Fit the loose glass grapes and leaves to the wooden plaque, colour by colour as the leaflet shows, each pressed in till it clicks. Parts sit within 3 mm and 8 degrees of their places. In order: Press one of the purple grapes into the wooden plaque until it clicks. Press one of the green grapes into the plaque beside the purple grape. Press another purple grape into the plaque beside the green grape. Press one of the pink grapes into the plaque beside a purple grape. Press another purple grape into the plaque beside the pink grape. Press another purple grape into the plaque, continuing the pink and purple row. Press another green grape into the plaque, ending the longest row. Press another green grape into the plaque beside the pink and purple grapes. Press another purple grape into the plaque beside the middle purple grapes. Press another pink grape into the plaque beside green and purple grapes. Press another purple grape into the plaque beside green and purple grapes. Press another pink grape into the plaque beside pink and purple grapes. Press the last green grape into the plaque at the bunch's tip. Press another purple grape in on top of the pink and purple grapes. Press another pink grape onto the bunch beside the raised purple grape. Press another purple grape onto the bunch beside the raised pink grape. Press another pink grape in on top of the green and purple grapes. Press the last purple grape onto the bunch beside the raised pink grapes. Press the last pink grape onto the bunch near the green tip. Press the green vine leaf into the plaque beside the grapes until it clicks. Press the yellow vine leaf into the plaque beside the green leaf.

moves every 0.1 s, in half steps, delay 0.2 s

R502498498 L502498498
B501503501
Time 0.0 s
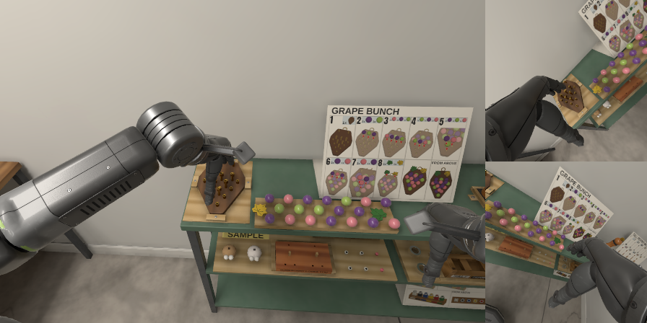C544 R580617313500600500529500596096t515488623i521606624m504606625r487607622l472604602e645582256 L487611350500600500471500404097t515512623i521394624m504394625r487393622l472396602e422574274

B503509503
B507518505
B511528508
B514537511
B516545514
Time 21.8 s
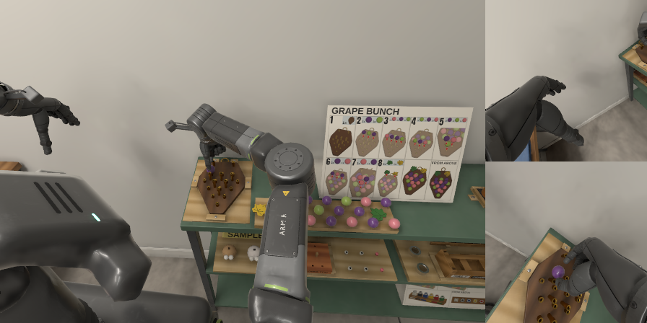C544 R471664417499598478506522597017t515525625i515570625m506543574r490541565l479539559e525604347 L382611389500600500489500401097t515512623i521394624m504394625r487393622l472396602e332574303

R499500493511500501500t501517494i502484494m500500498r500500498l500501499
R502504496t500502500i500498500m499500500r501500500l500501500
R502506499t501513496i502487496m500500498r500500499l500500499
R502512499t502521490i504479490m500500497r500500497l500500497
R500518497t499495502i499504502m500500501r500500501l500500501
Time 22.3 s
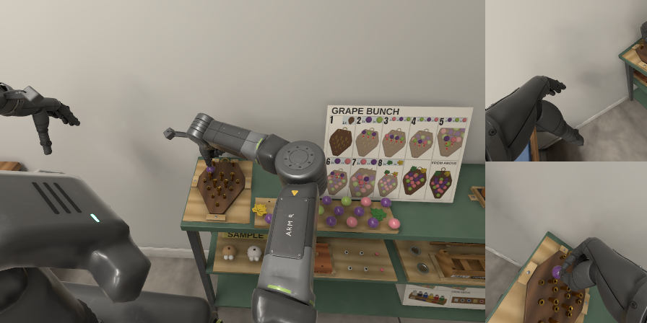C544 R471664416499599489506511599000t516539623i516555624m506543573r490540565l478539559e530602345 L382611389500600500489500401097t515512623i521394624m504394625r487393622l472396602e332573303

R502526496t500501500i500500501m500500501r500500501l501500501
R502532496499500498500t501508497i501493497m500500498r500501498l501501499
Rt502510497i502491496r500500497
R505528496t501504499i500496499m500500497r500500497
Ri500497499m500500497r500500497l500500498
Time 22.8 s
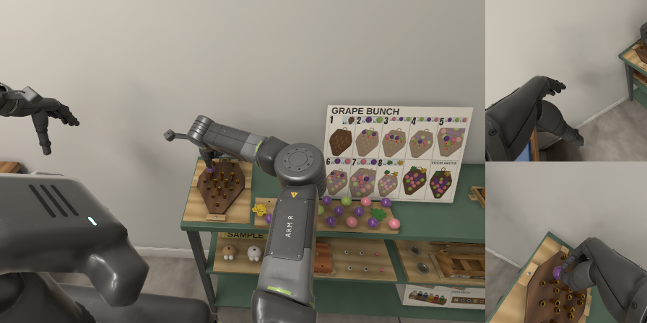C544 R470665416498600491506509599000t514539623i516555624m506544571r490541563l479540558e530603346 L382610389501600500489500401097t515512623i521394624m504394625r487393622l472396602e332573303

Rm500500497l500500498
R505526496t501503499
R505508496t501501500i500499500m500499500r500500501l501500500
R506488495t501497501i500504501m500499503r500500503l500500502
R511470491t501488501i499512501m500500505r500500504l500500503
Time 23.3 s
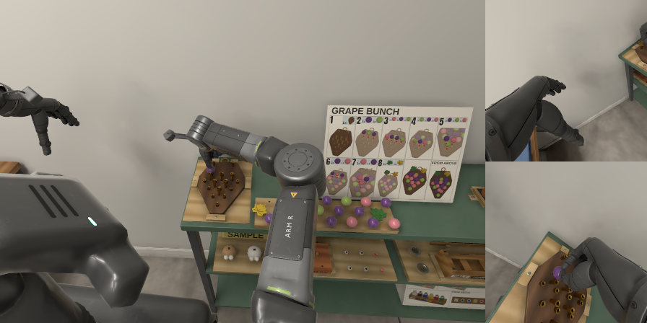C544 R470665416499600490506510599000t514538623i516555624m506544567r490540560l479540555e530603346 L382610389500600500489500401097t515512623i521394624m504394625r487393622l472396602e332573303

R521458484t500481502i499518501m500500505r500500504l500500503
R546466465498498501500t500485501i499514501m500500502l500500502e548472479
R573482447496500501500m500500502r500500502
R589492438493500501500i500501500l500499501
R594494434490500501500
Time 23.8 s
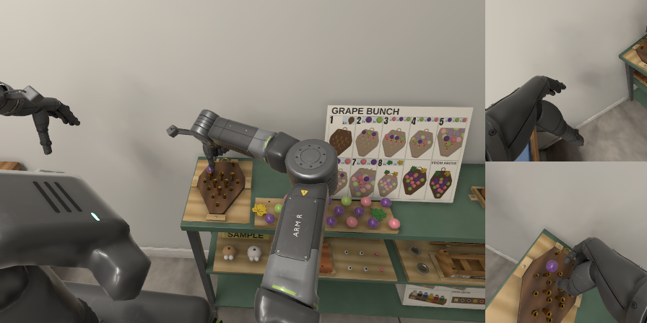C544 R476659412499599489506511599021t515522625i515572626m506543573r490540565l479540558e535599343 L382611389500600500489500401097t515512623i521394624m504394625r487393622l472396602e332573303

R593496436490498501500
R593496436489498499500e582496445
R591496437489498499500e574494441
R593496436487500501500e570498437
R594496434487500501500e572504430
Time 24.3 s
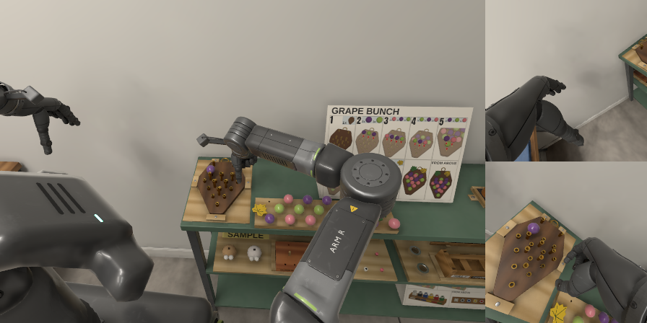C544 R498659397499598482505518598023t515520625i515573626m506543574r490540566l479539559e557598331 L382611389500600500489500401097t515512623i521394624m504394625r487393622l472396602e332574303

R593500436489500499500e566508430
R589506438490500501500
R581512443490500501500
R557522459492498499500
R536526474492498499500
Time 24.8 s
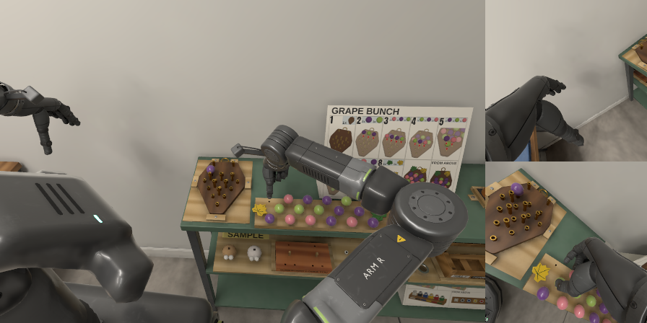C544 R520659381498596473505527596023t515520625i515573626m506543574r490540566l479539559e574599315 L382610389500600500489500401097t515512623i521394624m504394625r487393622l472396602e332574303

R515520490
hold
hold
hold
hold
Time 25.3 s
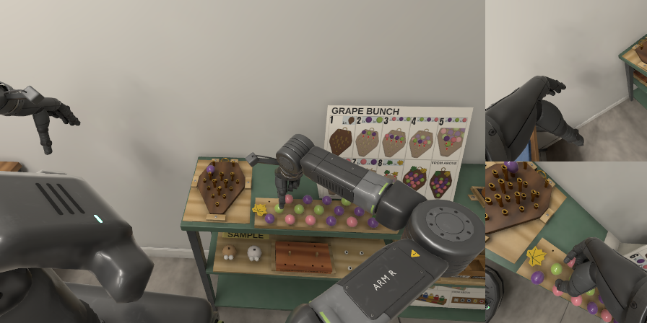C544 R527663377498595469504531595023t515520625i515573626m506543574r490540566l479539559e578602308 L382610389500600500489500401097t515512623i521394624m504394625r487393622l472396602e332574303

R499520498
R499540498
R499550498
R500538500t500504500i500496500
R502522499t500510500i500491500e500500500
R500508497t500504499i500497499e498496501
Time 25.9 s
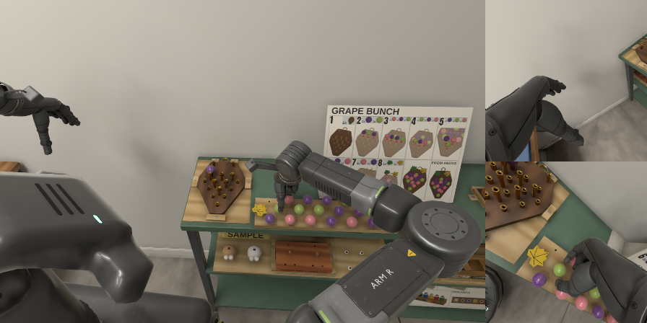C544 R527670377498595469504531595023t515520625i515573626m506543574r490540566l479539559e578604309 L382610389500600500489500401097t515512623i521394624m504394625r487393622l472396602e332574303

Rt500507498i500493498m500500498r500500498l500500499
Rm500500497r500500497l501500497
Rm500500497
Rm500500497r500500497
Rm500500497r500500497l500500498
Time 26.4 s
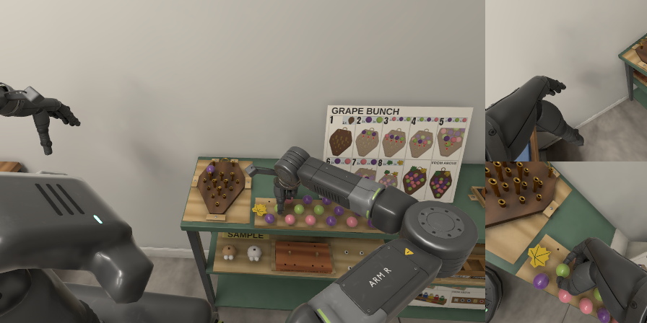C544 R527673377498595469504531595014t515526624i515567625m506543572r490540564l479539558e578605310 L382611389500600500489500401097t515512623i521394624m504394625r487393622l472396602e332574303

R502492499m500500497
R502482499m500500497r499501498l500501498
R499472498
R496466501
R488458505
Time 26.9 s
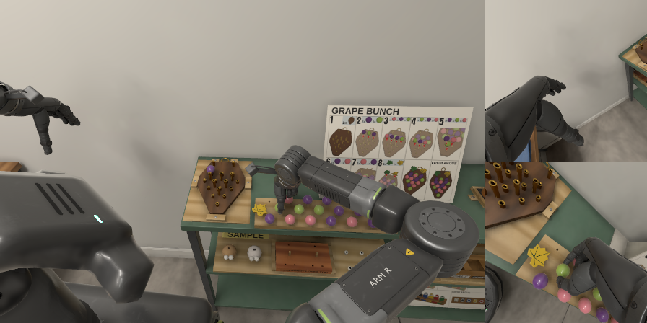C544 R527671377498595469504531595014t515526624i515567625m507543568r490540560l479540555e578604309 L382610389500600500489500401097t515512623i521394624m504394625r487393622l472396602e332574303

R476450512
R460446524
R442446540
R428454554e442468564
R419472565e425472575
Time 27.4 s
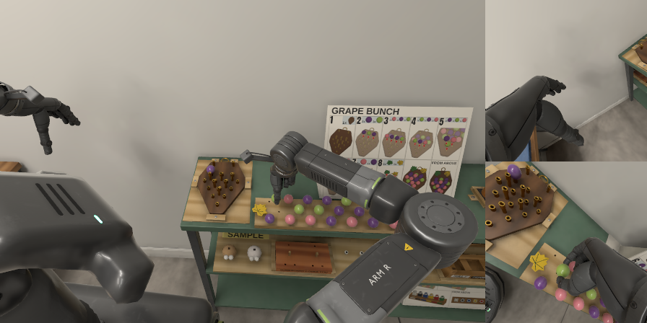C544 R522661379498595469504531595014t515526624i515567625m507543567r490541560l479540554e576601312 L383610389500600500489500401097t515512623i521394624m504394625r487393622l472396602e332574303

R416488571500502500500
R414496572
R417498572
R417498572
R418500571
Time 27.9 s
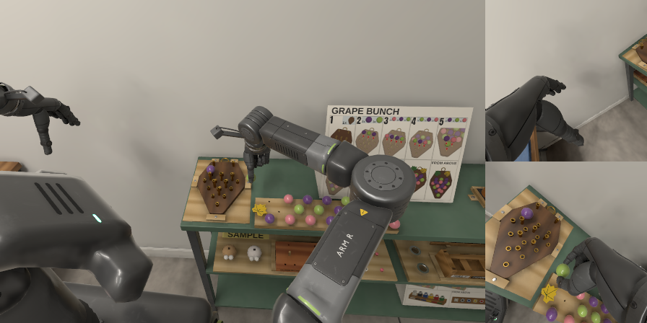C544 R503655395498595468505532595014t515526624i515567625m507543567r490541560l479540554e558596330 L382611389500600500489500401097t515512623i521394624m504394625r487393622l472396602e332574303

R421500568
R435506556e411508538
R455512539503502500500e434510525
R477512522
hold
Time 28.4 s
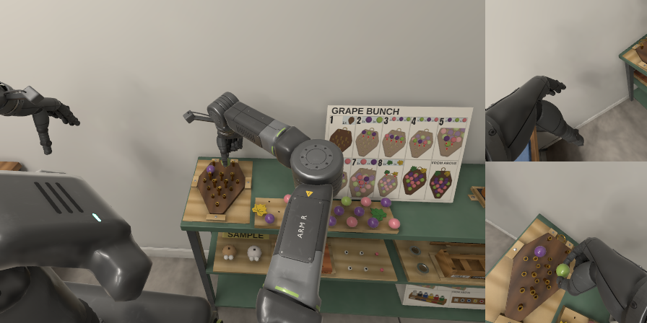C544 R483656412498595468505532595014t515526624i515567625m507543567r490541560l479540554e534599343 L382611389500600500489500401097t515512623i521394624m504394625r487393622l472396602e332574303

R501500502
hold
hold
R500520497
R500540497
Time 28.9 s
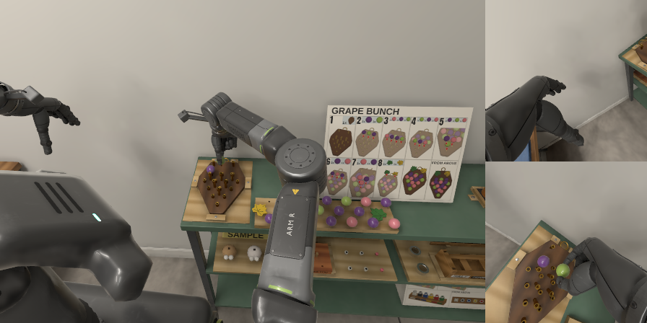C544 R480658416498595469506531595014t515526624i515567625m507543567r490541560l479540554e530600345 L382610389500600500489500401097t515512623i521394624m504394625r487393622l472396602e332574303

R500546497
R502532499
R503522497
R502516496
hold
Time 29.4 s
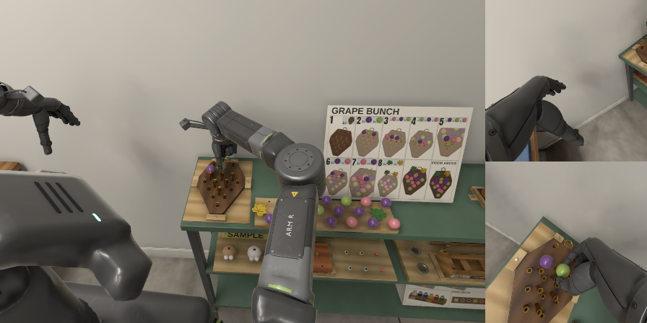C544 R480665416498595469506531595014t515526624i515567625m507543567r490541560l479540554e530604346 L382611389500600500489500401097t515512623i521394624m504394625r487393622l472396602e332574303

R502500499
hold
hold
hold
Rt500502500i501497500
